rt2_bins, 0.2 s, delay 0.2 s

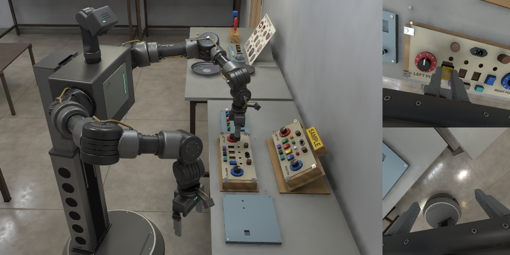R 535 -404 179, 0 0 -100, -32 -95 0, 110. L 608 222 120, 0 1 -100, 22 -97 0, 18. Camera 739 -1207 1069, -20 82 -54, 97 24 0

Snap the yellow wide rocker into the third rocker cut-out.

0 128 128 128 128 128 128 0 127 106 121 128 128 128 254
